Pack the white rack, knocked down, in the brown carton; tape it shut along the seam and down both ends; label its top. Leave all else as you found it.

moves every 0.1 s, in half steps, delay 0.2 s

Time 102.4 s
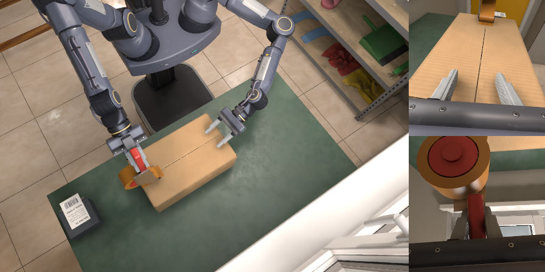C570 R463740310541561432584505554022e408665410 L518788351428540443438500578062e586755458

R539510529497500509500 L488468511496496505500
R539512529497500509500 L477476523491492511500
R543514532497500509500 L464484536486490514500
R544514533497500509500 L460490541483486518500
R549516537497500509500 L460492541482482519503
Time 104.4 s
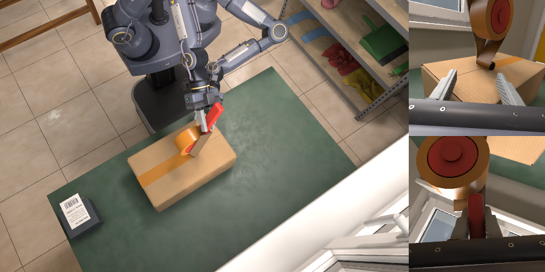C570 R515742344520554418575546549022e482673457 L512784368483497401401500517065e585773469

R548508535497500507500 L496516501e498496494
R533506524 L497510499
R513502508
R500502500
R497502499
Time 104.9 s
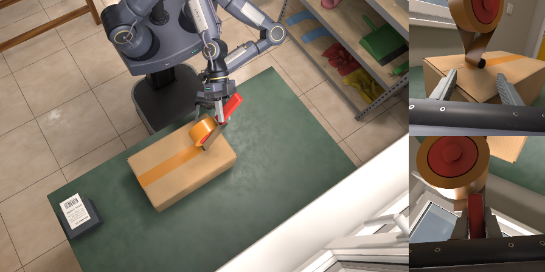C570 R528744353516552416571553547022e489683468 L512787368485495401401499515065e584775469

hold
Re496492491
Re493488486
Re489484483
Re488482482
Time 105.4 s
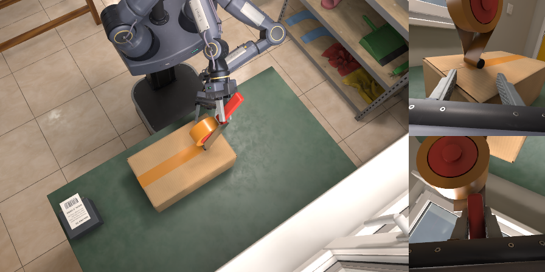C570 R528744353516552416571553547022e489683468 L512787368485495401401499515065e584776469

R505504504502500499500e492488488
R523506516499500503500e504506502
R539508529496500505500e513520516
R545508535496500505500
R543508532496500505500
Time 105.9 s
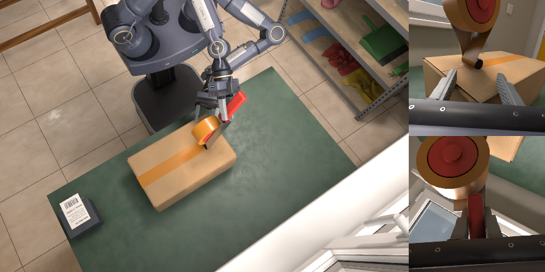C570 R532744355515551415569556546022e489681467 L512787368485495401401499515065e584776470

R544508530496498505500
R542510530496498508500
R536510524496500508500
R531510521496500508500
R529510519496500508500
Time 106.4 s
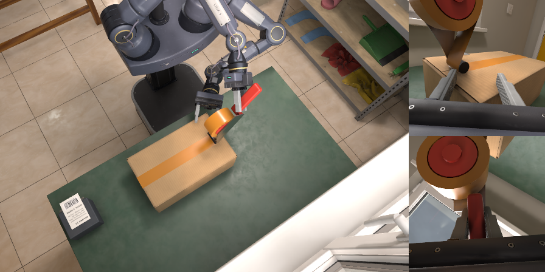C570 R542746363511548413565563543022e493689473 L512787368485495401401499515065e584776469

R528510520496498508500
R529510522496498508500
R529510522494500509500
R529512519494500509500
R528512517494500509500
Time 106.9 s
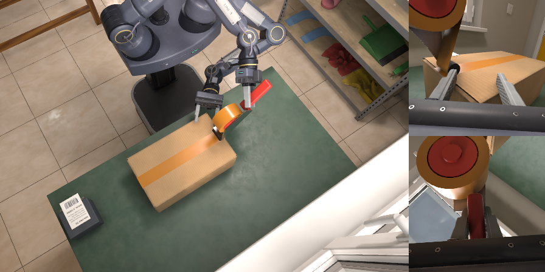C570 R551749369507543410558571539022e497697476 L512787368485495401401499515065e584776469

R527514518494500509500
R527516518494498509500
R524514518491498511500
R521514517490500514500
R520520516490500514500
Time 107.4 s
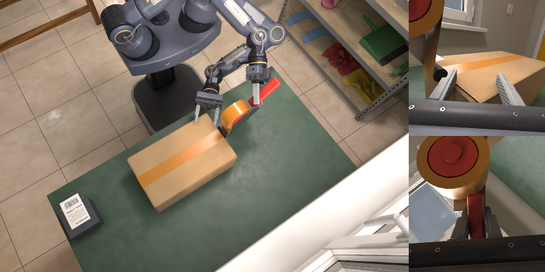C570 R559753374503539408552578535022e501705476 L512787368485495401401499515065e584776469

R511526509492500513500
R498530501492500510500
R492532496494500509500e508524497
R489534495e507510488
R488536493e509510484
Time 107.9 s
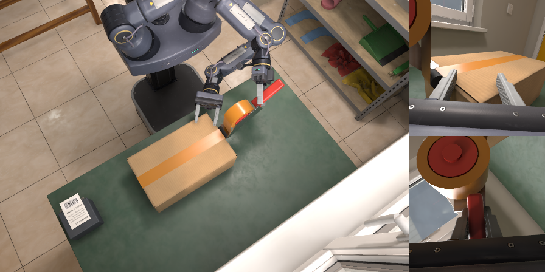C570 R563761377500532405544585529022e505715477 L512787368485495401401499515065e584776469

R488536493e508514487
R489536495496500508500e509522492
R491538497e509524492
R484522491498500501500e504508495
R474490483507500488500
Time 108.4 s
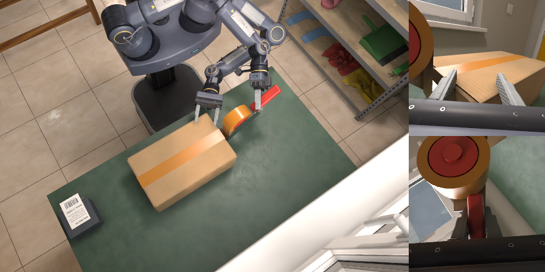C570 R563771377500532405544585529022e506717474 L512787368485495401401499515065e584776469

R465462480514500481500
R461450478516500477500
R461454478515502476500
R460458476515502476500
R460462476517502474500
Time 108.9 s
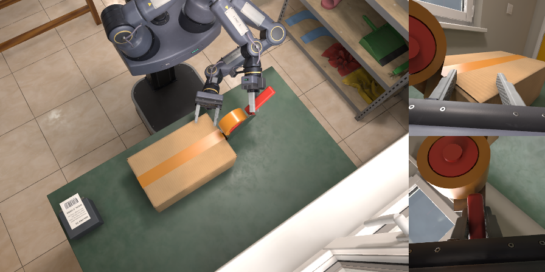C570 R557767372507543410558572539022e503707473 L512787368485495401401499516065e584776469

R457466476517500474500
R463474481513500479500
hold
R494496499
R506498506
